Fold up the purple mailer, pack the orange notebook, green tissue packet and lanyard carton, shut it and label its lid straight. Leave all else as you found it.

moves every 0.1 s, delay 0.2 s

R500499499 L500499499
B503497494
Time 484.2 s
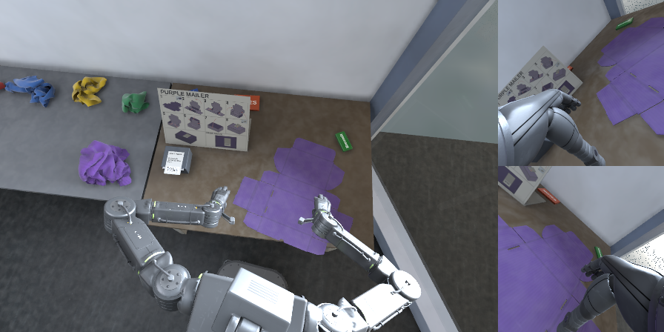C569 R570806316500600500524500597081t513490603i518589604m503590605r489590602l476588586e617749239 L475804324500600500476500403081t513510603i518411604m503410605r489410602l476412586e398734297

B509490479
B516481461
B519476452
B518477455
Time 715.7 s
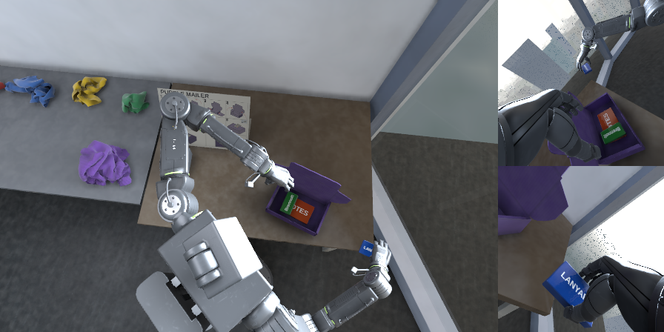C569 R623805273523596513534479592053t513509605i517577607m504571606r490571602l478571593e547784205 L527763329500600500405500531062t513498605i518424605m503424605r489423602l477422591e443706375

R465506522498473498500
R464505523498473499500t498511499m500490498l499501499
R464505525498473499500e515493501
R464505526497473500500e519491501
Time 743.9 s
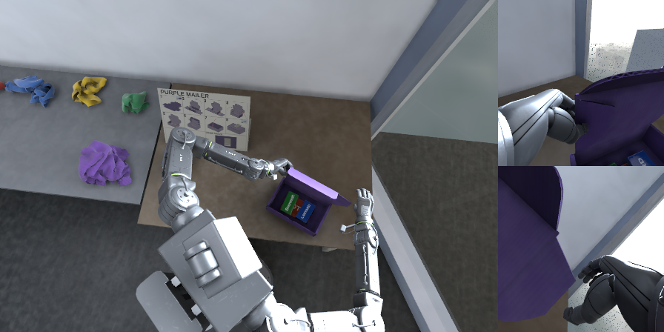C569 R613799325511582556516443580052t513507604i518572605m504572605r489572602l477574592e585750216 L546802354559574468448504415000t511463602i518451605m503451604r490452602l477453592e438749367

R492506503
R485511505501501499500
R481511504
R482506501
R485502495
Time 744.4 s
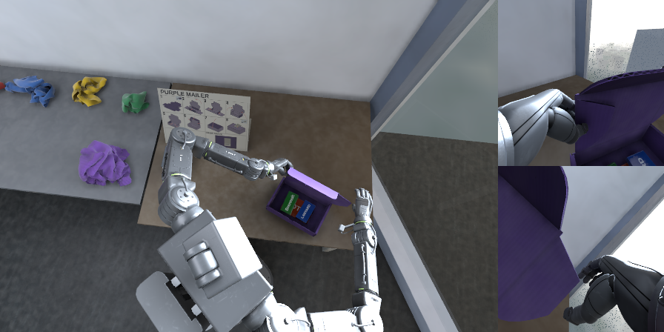C569 R611801326511582556516443580052t513507604i518572605m504572605r489572602l477574592e584752216 L546802354559574468448504415000t511463602i518451605m503451604r490452602l477453592e438749367

R486500490
R486500488
R485500488500500501500t504500501
R484500489501502502500t505500501
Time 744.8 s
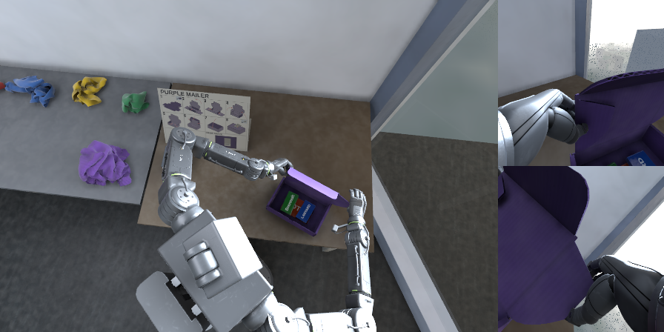C569 R606802326512582556516442580052t510507604i518572605m504572605r489572602l477574592e581756214 L546802354559574468448504415000t511463602i518451605m503451604r490452602l477453592e438749367

R484500489502505504500t507501501 Lm501510495l500501500
R484500490503509507500t508502501
R485499491504514511500t510502501
R486499493503515515500t511503501
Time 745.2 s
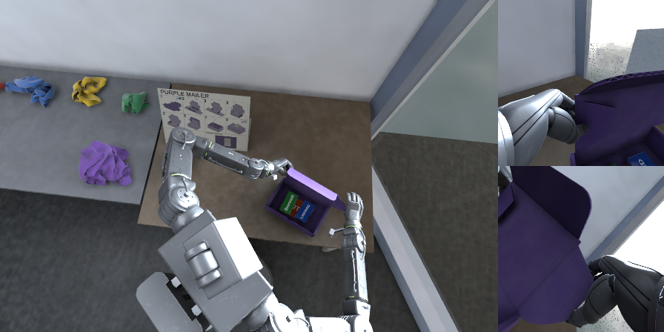C569 R602802322512581557518442579054t507505604i518572605m504572605r489572602l477574592e579759209 L546802354559574468448504415000t511463602i518452605m504451604r490452602l477453592e438749367

R487499497502515519500e484517495
R489499501499510522500t510505500e499502501
R490498504497506523500t508506500e511489506
R491498506495501524500
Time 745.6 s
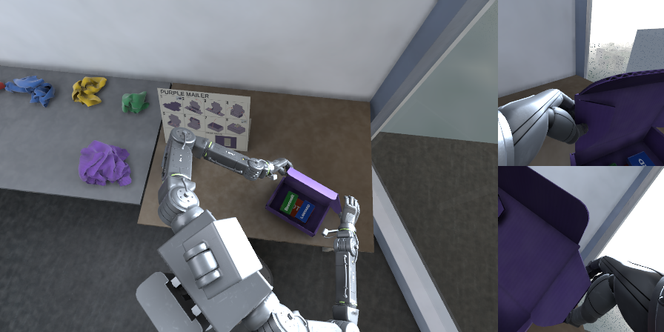C569 R598802319509581557536444574055t512504605i518572605m504572605r489572602l477574592e572766205 L545802355559574468448504414000t511463602i518451605m505451604r490452602l477454592e438749367

R491499507494497524500
R492500507493494524500t502501500
R493500507493492523500
R494499506494492521500t502500500
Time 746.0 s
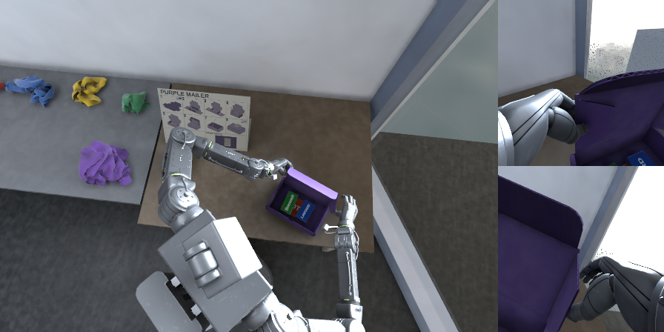C569 R595802321491584554551457575050t516509605i518572605m504572605r489572602l477574592e577761207 L545802355559574468448504414000t511463602i518451605m505451604r490452602l477454592e438749367

R494499506495493518500t502499500
R493500506496494515500t501499500
R498500504495496514500t501499500
R500499504493495514500t502498500 Lt499481490r500500501
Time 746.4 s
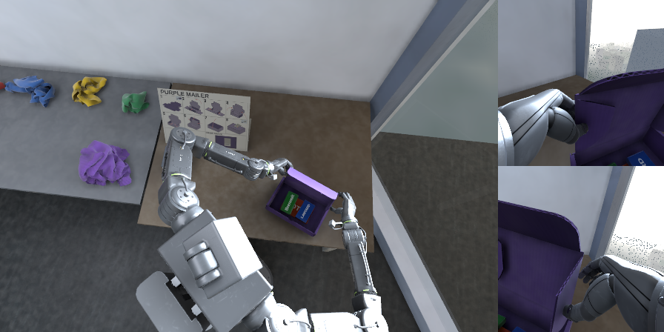C569 R591802324466581547552474582050t515509605i518572605m504572605r489572602l477574592e587745215 L545802355559574468448504414000t511463602i518452605m505451604r490452602l477454592e438749367

R501497504491495514500t501500500i500498500m500498500r500499500l500499500
R497496505492495513500t500501500e493462551
R494497505494497510500t500505500i500495500m500495500r500495500l500495500 Lt500481491r500502499
R493499504496498506500t501507500i500497500m500499500l500496500
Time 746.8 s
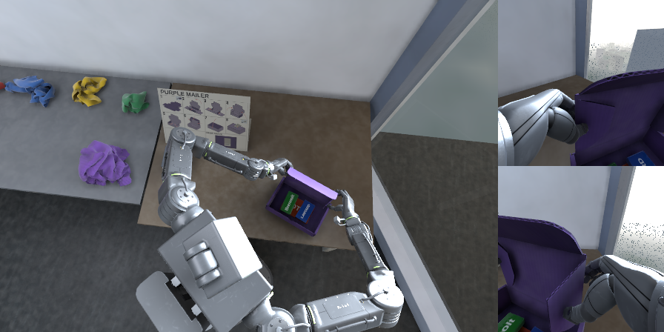C569 R589802326451577541550486585052t513507604i518571605m504571605r489572602l477573592e592722235 L545802355559574468448504414000t511463602i518451605m505451604r490452602l477454592e438749367

R493501502t502515499i500493500m500497500r500494500l500495500
R494502501498500501500t504525496i500488499m500495499r500496500l500496500e499503502
R495502500t504524495i500488498m500493499r500496500l500496500e501508496
R495502499499501501500t503516496i500493499r500496500l500496500
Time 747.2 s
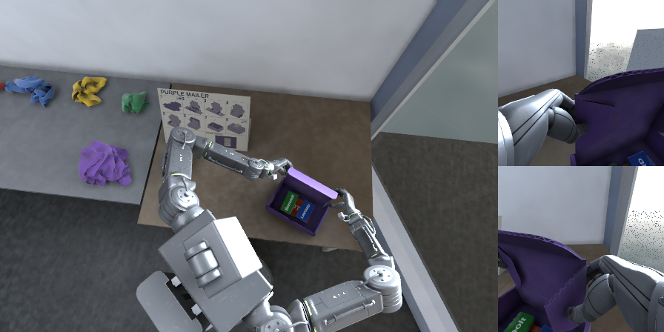C569 R588801327444574536548494587044t510511604i518566605m504568605r489567602l477568592e590717242 L545802355559574468448504414000t511463602i518451605m505451604r489452602l477454592e438749367

R495502499t502510497i500491498m500493499r500496500l500496500
Rt501508498i500489498m500494499r500493500l500493500
R496502500t502509498i499488497m500494499r500494500e500506498 Lt499481490r500500501
R497502501t502511497i499488497m500495499r500495500l500495500e500507498
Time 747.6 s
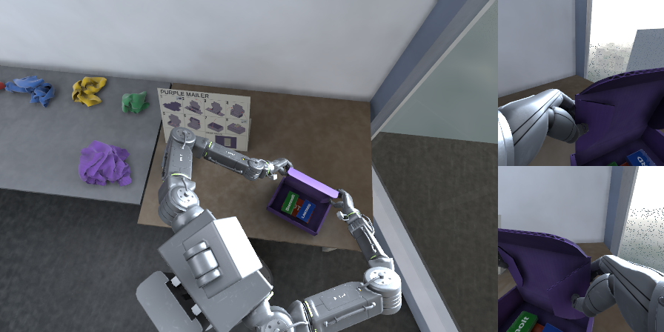C569 R587802327443574535549496587019t512528602i518559604m504561604r489561602l477563592e591719240 L545802354559574468448504414000t511463603i518451605m505451604r489453602l477454592e438749367

R498501502t502513496i500488497m500496500r500496500l500496500e500508499
R499501502t501513496i500488497m500496500 Lr500502499
R500501503t501513495i500488496m500496499r500497500l500497500
R500501503t501513495i500488497m500495499r500497500l500497500
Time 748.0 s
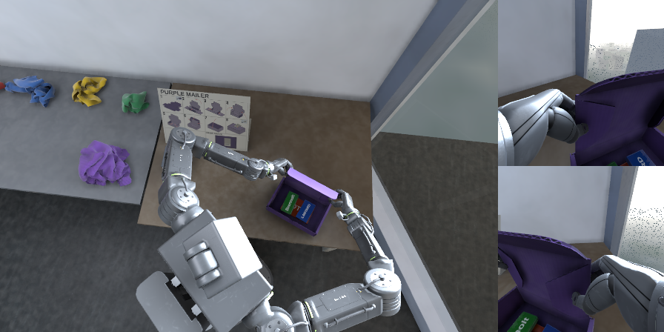C569 R587802328443574536549496587010t513532601i517554604m504555603r489555602l477556592e591720240 L545802354559574468448504415000t511463603i518452605m505451604r489452603l477454592e438749367

R500501503t501514494i500487496m500495499r500496500l500497500
R500501503t500514494l500497500e499505501
R500501502t500516493i499488496m500496499r500497500l500497500
Ri499488496m500496499r500497500l500497500
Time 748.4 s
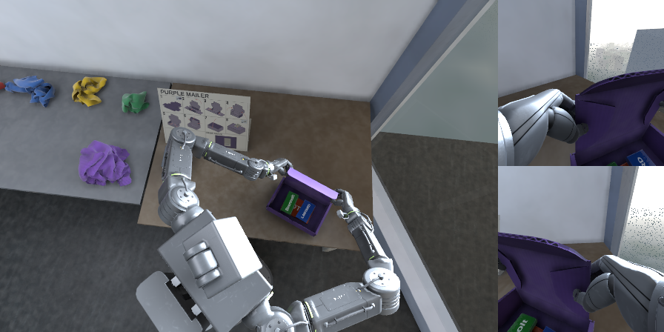C569 R587802329443574536549496587001t513536601i518549603m504550603r489551602l477552592e591721240 L545802354559574468448504415000t511463602i518452605m505451604r489453602l477454592e438749367

Rt500517492
R499501501t500519491i499487495m500496499l500498500
Rm500496499r501495498
hold
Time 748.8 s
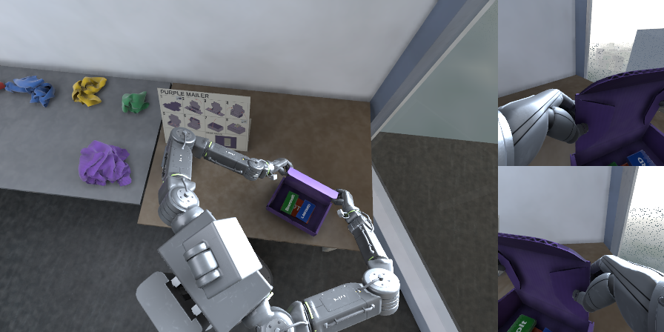C569 R588802330443574536549496587001t513535602i517548604m504548603r489548603l477549592e591721240 L545802355559574468448504414000t511463602i518451605m505451604r489453602l477454592e438749367

hold
R493504492506500497500 L495504491506500497500
R488505485512500493500 L490506483512500493500
R484507477517500490500 L486508476518500490500
R483508474520500488500t500520491m500496498l500499500 L485509473520500489500
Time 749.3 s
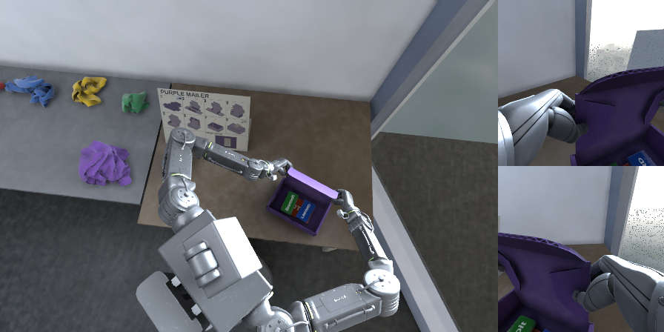C569 R587802329444574537549493587000t512534602i516547604m503548603r490547602l477548592e591722239 L545802354560574470448507415000t512463602i518451605m505451604r489453602l477454592e438749367

R484511475521500487500 L485512474521500488500
R485513477522501487500 L486515476521500487500e491528476
R486516477522501486500 L487517477522500486500
R487519478522501487500 L487520477522500486500
